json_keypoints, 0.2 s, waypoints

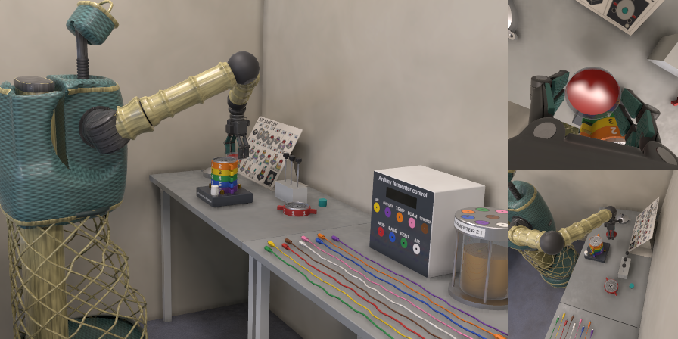R 710 33 173, 1 1 -100, 14 -99 -1, 86. Base. Camera -619 -2487 780, 48 85 -23, 87 -49 2
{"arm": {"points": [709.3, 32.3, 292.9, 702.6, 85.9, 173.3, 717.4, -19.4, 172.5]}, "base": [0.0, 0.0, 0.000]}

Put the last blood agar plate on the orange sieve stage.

{"arm": {"points": [685.0, 3.3, 327.7, 677.6, 55.2, 207.9, 691.9, -47.7, 207.5]}, "base": [0.2, 0.0, 0.000]}
